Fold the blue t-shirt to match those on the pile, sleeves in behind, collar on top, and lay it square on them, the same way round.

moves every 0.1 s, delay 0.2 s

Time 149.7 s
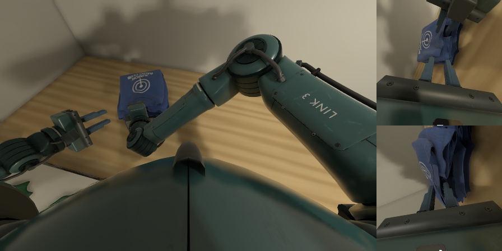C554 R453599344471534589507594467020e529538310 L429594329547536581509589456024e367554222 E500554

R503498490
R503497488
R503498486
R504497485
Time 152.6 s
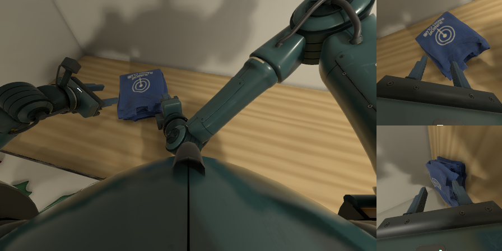C554 R482587334471539587507592461058e552523313 L433582344522560577576539448054e373572246 E500554

R517495508498500499503e519487497 L506498520492486491504
R517494508498500500500e521488496 L507500520492486492500
R518494508498500500504 L508502520492485492503
R518494509498500499500 L510503520492484492500
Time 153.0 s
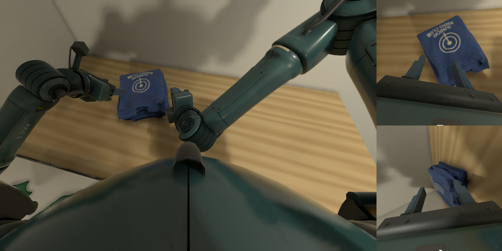C554 R489585337472542586508591458065e560518312 L436581352515567573590522462062e382580262 E500554

R518495509498500499504 L510504521493484493503
R519494510498500500500 L511506522493485493500
R519494511497500500503 L513508523493485493504e524498528
R519494511 L514508523493484494500e518490528
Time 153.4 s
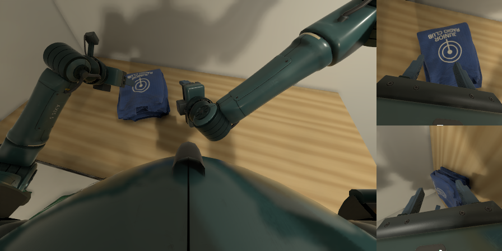C554 R496582341472545585509589456073e570514310 L440582361506574567598508482068e393583276 E500554

R519494512498500499504 L514509523494484494503e514485527
R519494512498500499500 L515511524494484494500e514483527
R518494512498500500500e523496490 L514511523495485495500e514483525
R512497508e516501494 L509507514497490497500e510488516
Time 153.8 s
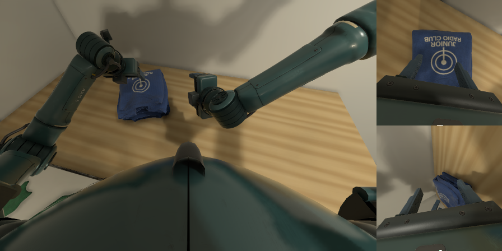C554 R504580346472548583509588453080e579510306 L445586370499580560600498504075e402580287 E500554

Re507502498
L500500500
hold
L500501500
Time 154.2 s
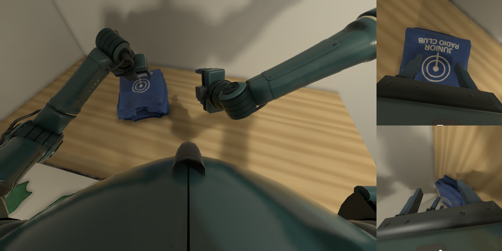C554 R508579348472549583509587452080e586510303 L449589375495582557599495516075e406576294 E500554

L500505501500501499500
L499510502
L499513502500501498500
L499512502500501498500
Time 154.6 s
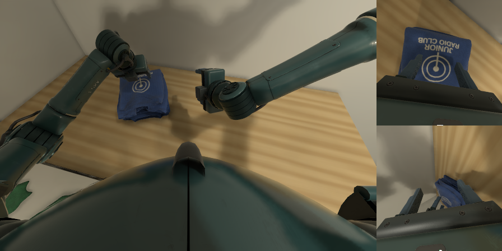C554 R508579348472549583509587452080e586510304 L448591376496582557599494515075e406577293 E500554

L499510501501502498500
L500509501501502498500
L500508500
L501507500
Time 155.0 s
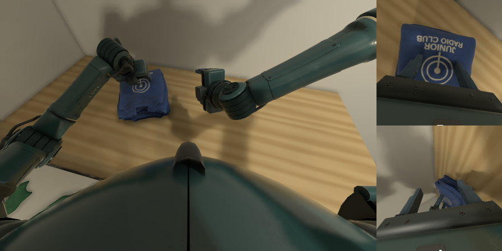C554 R508579348472549583509587452080e586510304 L448595376499582557599492513075e405578291 E500554

L500507500
L500506501
L500503502
L500501503
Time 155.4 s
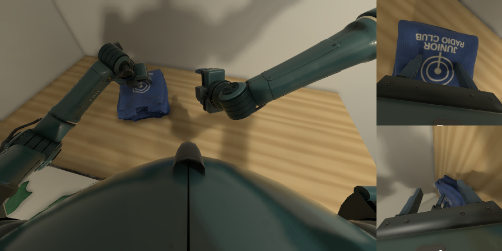C554 R508579348472549583509587452080e586510304 L448598377500582558599491512075e404580290 E500554

L499500505
L499500505
L499500505
L499500505
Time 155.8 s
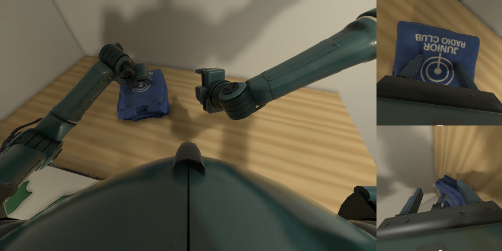C554 R508579348472549583509587452080e586510304 L448598378500582558599491512075e405579290 E500554

L499500505
L499500505
L499500505
L499500505
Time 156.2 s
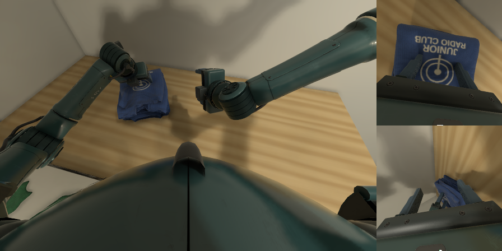C554 R508579348472549583509587452080e586510304 L448598380500582557599491512075e406579292 E500554

hold
hold
hold
hold
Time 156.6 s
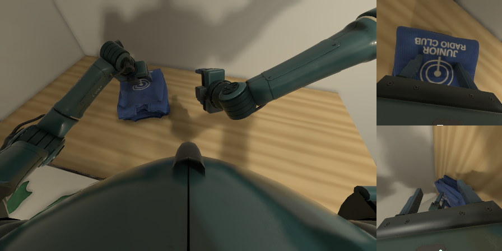C554 R508579348472549583509587452080e586510304 L447598381500582558599491512075e406578292 E500554

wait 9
L500502500
L500503500500499501500
L500504500
L500504501499499501500
L500503502
L499502503
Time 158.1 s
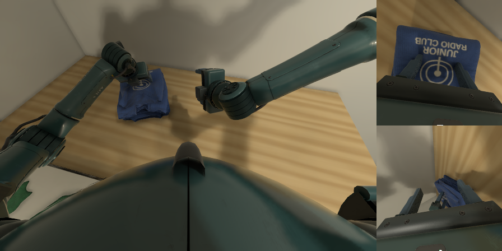C554 R508579348472549583509587452080e586510304 L447599381499582557599492514075e406579292 E500554

L499502504
L499501504
L500501504
L500501504
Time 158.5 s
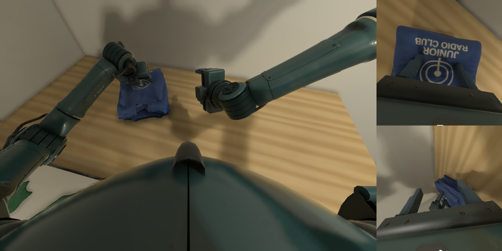C554 R508579348472549583509587452080e586510304 L447600383498582557599492514075e407578293 E500554

L499502505
L499502504
hold
L500501501
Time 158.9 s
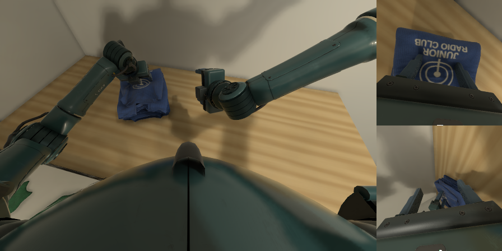C554 R508579348472549583509587452080e586510304 L447600384498582557599492514075e408578294 E500554

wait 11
L500501499
L500501496
L501501494
L501501493
L502501493500500500500
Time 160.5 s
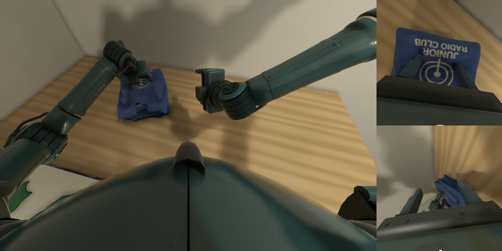C554 R508579348472549583509587452080e586510304 L447599384498582557599493514075e407578293 E500554

L502500494
L502500494
L501500494
L501500494
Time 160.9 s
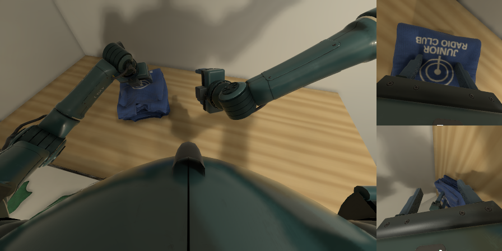C554 R508579348472549583509587452080e586510304 L448599381498582557599493514075e406579292 E500554

L501500493
L501500493
L501500494
L501500494
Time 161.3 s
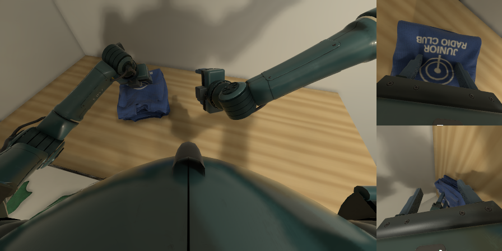C554 R508579348472549583509587452080e586510304 L448599378498582557599493514075e405579291 E500554

L502500494
L502499494
L501500494
hold
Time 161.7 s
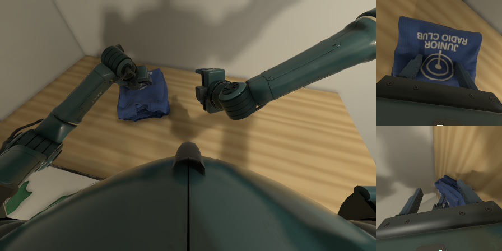C554 R508579348472549583509587452080e586510304 L448599376498582557599493514075e404580290 E500554

hold
L500500500
hold
hold
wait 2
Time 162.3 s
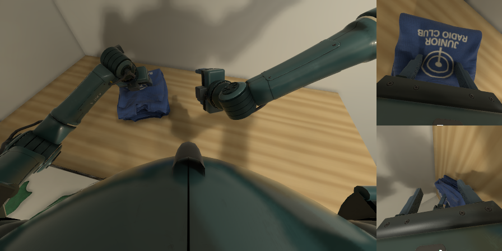C554 R508579348472549583509587452080e586510304 L449599374498582557599493514075e404580289 E500554

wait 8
R488504493501500500495 L500496500
R477508487502500500490 L500491500
R471510484502500500500 L500488500
R472509485502500500494 L500488500
R473509486502500500500e466511511 L500489501
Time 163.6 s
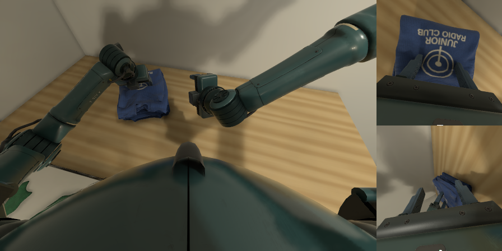C554 R502581345472547583509588453070e581512306 L449597374498582557599493514075e404579290 E500554

R474508487502500501495e467511509 L500491501
R475508488502500501500e469512507 L500494501
R475508488502500501495 L500495501
R476509490503500500500 L500497502
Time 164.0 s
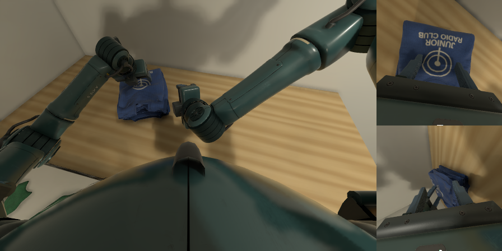C554 R490585339472545585508589456060e564518312 L449592374498582557599492514075e404578292 E500554

R478508491503500500496 L499498504
R479508492502500501500 L499499507
R479507493502500501494 L498499509
R480507496502500500500 L498499510
